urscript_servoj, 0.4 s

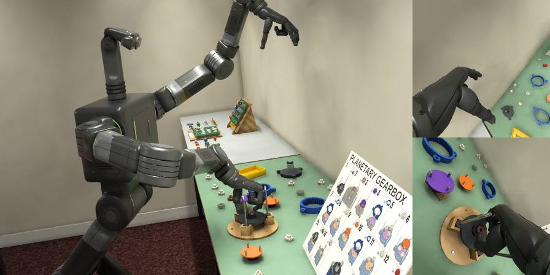R joints 89 39 -107 120 -139 60 -123, 434 -82 51, 9 -16 -98, 80 61 -3, 9, tips 18 30 107, 18 62 108, 6 45 63, -10 43 56, -22 42 51. L joints 116 34 -49 63 63 -114 20, 526 300 535, 0 0 -100, -100 0 0, 96, tips 15 12 123, 24 -105 124, 6 -106 125, -10 -40 66, -21 -39 60. Torso joints 293. Base. Camera 669 -1317 628, -26 93 -24, 96 24 -12
servoj([1.5565, 0.6747, -1.8712, 2.0972, -2.4259, 1.0495, -2.1424]) # right
rq_move(232) # right
set_thumb([0.018, 0.030, 0.107]) # right
set_index([0.018, 0.062, 0.108]) # right
set_middle([0.006, 0.045, 0.063]) # right
set_ring([-0.010, 0.043, 0.056]) # right
set_little([-0.022, 0.042, 0.051]) # right
servoj([2.0291, 0.5922, -0.8549, 1.1072, 1.1069, -1.9859, 0.3462]) # left
rq_move(0) # left
set_thumb([0.015, 0.012, 0.123]) # left
set_index([0.024, -0.105, 0.124]) # left
set_middle([0.006, -0.106, 0.125]) # left
set_ring([-0.010, -0.040, 0.066]) # left
set_little([-0.021, -0.039, 0.060]) # left
set_torso([0.293])
set_base([0.000, 0.000, 0.0000])

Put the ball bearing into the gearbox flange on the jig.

servoj([1.5461, 0.6729, -1.8752, 2.0902, -2.4388, 1.0435, -2.1398]) # right
rq_move(255) # right
set_thumb([0.018, 0.035, 0.105]) # right
set_index([0.019, 0.056, 0.105]) # right
set_middle([0.006, 0.045, 0.062]) # right
set_index([0.024, -0.106, 0.124]) # left
set_base([0.000, 0.000, 0.0001])
